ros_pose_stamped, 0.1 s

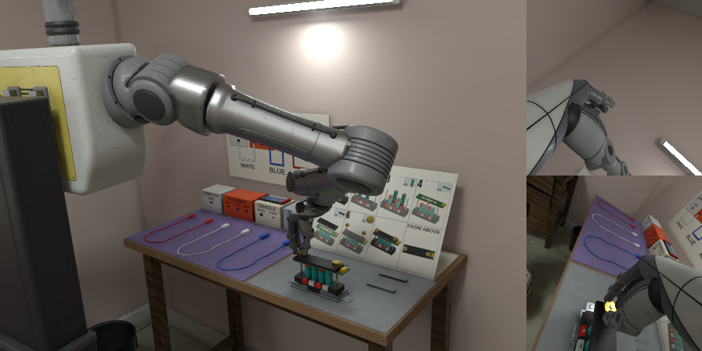R 482 -280 103, -2 -1 -100, 42 91 -2, 11, tips 16 37 134, 27 65 136, 6 62 134, -11 46 60. L 514 351 608, 81 -56 17, -47 -80 -36, 104, tips 9 10 133, 25 -112 135, 7 -113 135, -11 -113 131. Base. Camera -581 -920 662, 79 56 -27, 56 -82 -6
right_pose: {position: {x: 0.4823, y: -0.2797, z: 0.1029}, orientation: {x: -0.215, y: -0.977, z: 0.008, w: 0.007}}
right_gripper: {position: 0.0105}
right_thumb: {thumb_x: 0.0163, thumb_y: 0.0367, thumb_z: 0.1341}
right_index: {index_x: 0.0265, index_y: 0.0648, index_z: 0.1362}
right_middle: {middle_x: 0.0057, middle_y: 0.0620, middle_z: 0.1344}
right_ring: {ring_x: -0.0106, ring_y: 0.0461, ring_z: 0.0604}
left_pose: {position: {x: 0.5142, y: 0.3507, z: 0.6080}, orientation: {x: 0.567, y: -0.303, z: 0.761, w: 0.086}}
left_gripper: {position: 0.1037}
left_thumb: {thumb_x: 0.0088, thumb_y: 0.0099, thumb_z: 0.1331}
left_index: {index_x: 0.0249, index_y: -0.1125, index_z: 0.1348}
left_middle: {middle_x: 0.0065, middle_y: -0.1125, middle_z: 0.1353}
left_ring: {ring_x: -0.0114, ring_y: -0.1132, ring_z: 0.1313}
base: {forward: 0.0000, left: 0.0000, turn_left: 0.000}

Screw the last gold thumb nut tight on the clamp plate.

right_pose: {position: {x: 0.4817, y: -0.2775, z: 0.1019}, orientation: {x: -0.364, y: -0.931, z: 0.006, w: 0.000}}
right_gripper: {position: 0.0002}
right_thumb: {thumb_x: 0.0187, thumb_y: 0.0664, thumb_z: 0.1216}
right_index: {index_x: 0.0224, index_y: 0.0456, index_z: 0.1290}
right_middle: {middle_x: 0.0057, middle_y: 0.0507, middle_z: 0.1289}
right_ring: {ring_x: -0.0106, ring_y: 0.0453, ring_z: 0.0610}
left_pose: {position: {x: 0.5142, y: 0.3504, z: 0.6081}, orientation: {x: 0.567, y: -0.303, z: 0.761, w: 0.085}}
